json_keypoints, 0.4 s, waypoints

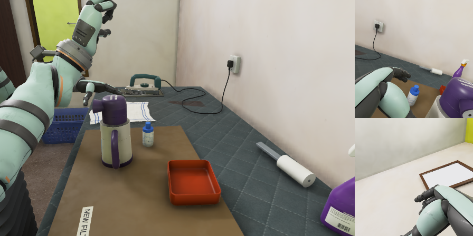R 470 -121 424, 66 70 26, 19 -50 84, 57, tips 13 -8 103, 13 86 105, 5 36 62. L 456 35 176, 23 -87 -44, -97 -26 0, 81, tips 13 20 98, 18 -99 98, 4 -100 99. Base. Camera 404 -642 398, 38 84 -38, 92 -39 5
{"right": {"points": [390.5, -204.8, 392.4, 462.5, -101.3, 391.5, 477.6, -140.0, 456.6], "thumb": [12.8, -8.5, 103.3], "index": [12.9, 86.1, 104.8], "middle": [4.9, 36.5, 62.4]}, "left": {"points": [428.1, 139.0, 228.5, 407.4, 21.8, 175.9, 504.5, 47.8, 176.0], "thumb": [12.5, 20.4, 97.9], "index": [17.7, -99.1, 98.0], "middle": [3.6, -99.8, 99.3]}, "base": [0.0, 0.0, 0.000]}

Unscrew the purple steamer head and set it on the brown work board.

{"right": {"points": [416.9, -126.6, 432.9, 437.2, -13.3, 381.6, 464.7, -11.9, 453.5], "thumb": [12.7, -8.5, 103.2], "index": [12.9, 87.6, 104.2], "middle": [5.0, 36.3, 62.6]}, "left": {"points": [427.9, 139.0, 228.7, 407.4, 21.8, 176.0, 504.5, 48.0, 176.0], "thumb": [12.5, 20.3, 97.9], "index": [17.6, -98.8, 97.9], "middle": [3.8, -100.0, 99.5]}}
